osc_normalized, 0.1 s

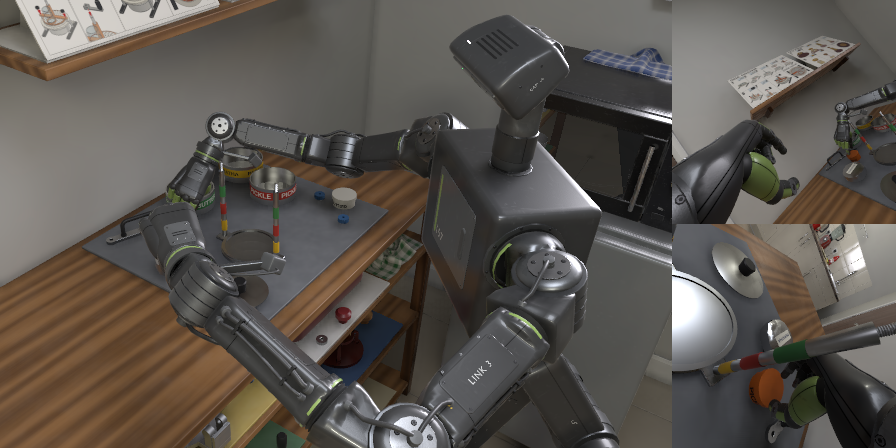R 548 -474 64, 32 -13 -94, 39 92 0, 21, tips 16 22 124, 15 73 126, 6 44 74, -10 40 66, -22 39 60. L 541 11 343, 18 -68 -71, -19 68 -71, 23, tips 15 -20 125, 15 -74 125, 6 -43 74, -9 -40 66, -21 -39 60. Base. Camera 478 849 933, -17 -81 -56, -98 18 5

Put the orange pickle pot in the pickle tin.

[0.002, 0.001, 0.008, 0.003, 0.015, 0.001, 0.43, -0.005, -0.039, 0.000, -0.006, 0.039, 0.000, 0.000, 0.000, 0.000, 0.000, 0.000, 0.000, 0.000, 0.000, 0.000, 0.000, 0.000, 0.000, 0.000, 0.000, 0.000, 0.51, 0.000, 0.000, 0.000, 0.000, 0.000, 0.000, 0.000, 0.000, 0.000, 0.000, 0.000, 0.000, 0.000, 0.000, 0.000, 0.000, 0.000, 0.000]
